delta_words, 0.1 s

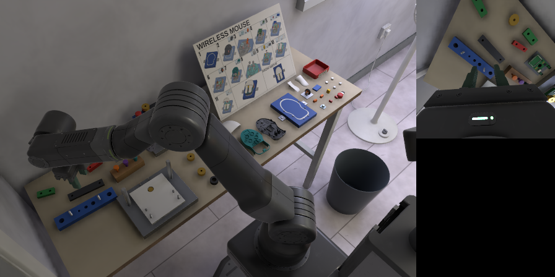R -398 827 532, -7 100 1, 15 0 99, 38. Base. Camera 945, -2 77 63, 100 2 0

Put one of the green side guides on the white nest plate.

R left 60 down 10 away 8 ccw 11 tipleft 1 B500500500
